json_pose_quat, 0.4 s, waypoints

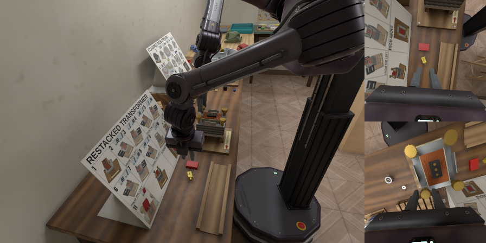R 448 -20 153, 0 0 -100, 46 89 0, 34. L 520 278 142, -7 -25 -97, -96 27 0, 20. Base. Camera 514 775 629, 3 -82 -57, -100 0 -6
{"right": {"position": [0.448, -0.020, 0.153], "rotation": [0.000, 0.239, 0.971, -0.001], "gripper": 0.034}, "left": {"position": [0.520, 0.278, 0.142], "rotation": [0.106, 0.599, -0.790, 0.079], "gripper": 0.020}, "base": [0.000, 0.000, 0.000]}

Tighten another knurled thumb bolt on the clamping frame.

{"right": {"rotation": [0.000, 0.240, 0.971, -0.002], "gripper": 0.017}, "left": {"rotation": [0.105, 0.599, -0.790, 0.079]}}
